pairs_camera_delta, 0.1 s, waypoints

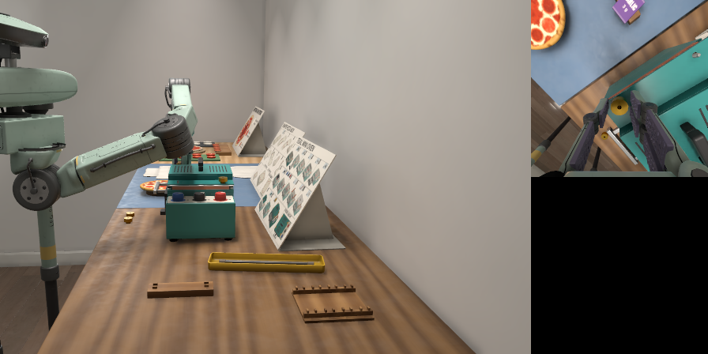R -289 -52 1734, -2 98 20, 89 11 -44, 34. Base. Camera 473, 2 -98 -20

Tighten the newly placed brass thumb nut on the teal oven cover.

position x=+0 y=+0 z=+0 rotation rx=+0.9 ry=-43.5 rz=-8.7 | base forward=+0 left=+0 turn_left=+0.0
